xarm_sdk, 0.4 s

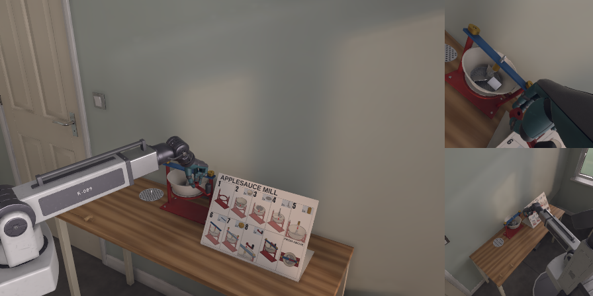R 708 99 236, 3 -8 -100, 89 45 -1, 15, tips 15 33 122, 24 63 123, 6 64 123, -8 29 64, -17 31 56. Base. Camera 51 -1058 995, 51 75 -41, 83 -56 1
arm.set_servo_cartesian([708.1, 99.4, 236.1, -179.6, 4.8, 116.7])
arm.set_gripper_position(140)
arm.move_thumb(15.0, 32.8, 121.6)
arm.move_index(23.9, 62.5, 122.6)
arm.move_middle(6.4, 63.8, 123.0)
arm.move_ring(-7.7, 29.0, 64.0)
arm.move_little(-17.1, 31.1, 56.5)
base.move(0.0, 0.0, 0.0)

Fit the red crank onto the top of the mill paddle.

arm.set_servo_cartesian([734.9, 182.0, 280.2, -179.7, 6.0, 128.6])
arm.set_gripper_position(4)
arm.move_thumb(17.4, 53.5, 112.7)
arm.move_index(21.9, 52.4, 120.1)
arm.move_middle(5.8, 52.4, 118.4)
arm.move_ring(-7.9, 28.8, 63.4)
arm.move_little(-16.6, 31.2, 57.3)
base.move(-0.1, -0.1, 0.0)
